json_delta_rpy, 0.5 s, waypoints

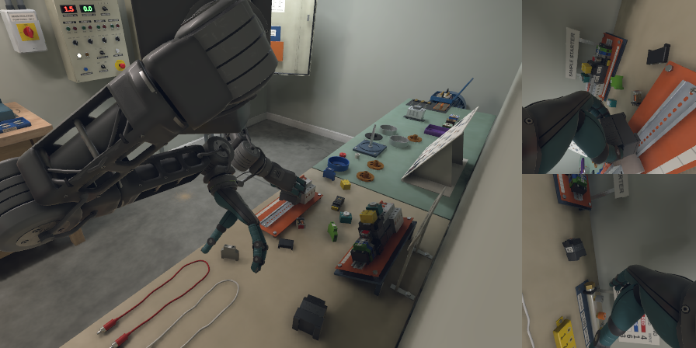R 34 -193 213, -34 -61 -72, 89 -45 -4, 96, tips 15 -12 123, 21 106 124, 4 106 125, -13 107 122. L 240 205 102, 43 53 -74, -78 63 0, 52, tips 17 -14 125, 21 -81 125, 4 -81 125, -13 -81 121. Base. Camera 40 -648 687, 10 85 -51, 99 -10 2

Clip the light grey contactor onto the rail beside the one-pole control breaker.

{"right": {"position": {"x": 0.2, "y": 0.0, "z": 0.1}, "thumb": {"thumb_x": -0.1, "thumb_y": 0.1, "thumb_z": 0.0}, "index": {"index_x": 0.0, "index_y": -0.1, "index_z": 0.0}, "ring": {"ring_x": 0.0, "ring_y": -0.1, "ring_z": 0.0}}, "left": {"position": {"x": -0.3, "y": 20.6, "z": -20.3}, "rotation": {"roll": 9.6, "pitch": -7.2, "yaw": -6.7}, "grip": 0.39, "thumb": {"thumb_x": 2.5, "thumb_y": -48.1, "thumb_z": -17.4}, "index": {"index_x": -0.8, "index_y": 28.9, "index_z": -7.0}, "middle": {"middle_x": 0.5, "middle_y": 17.6, "middle_z": -4.1}, "ring": {"ring_x": 0.2, "ring_y": 5.8, "ring_z": -0.4}}}
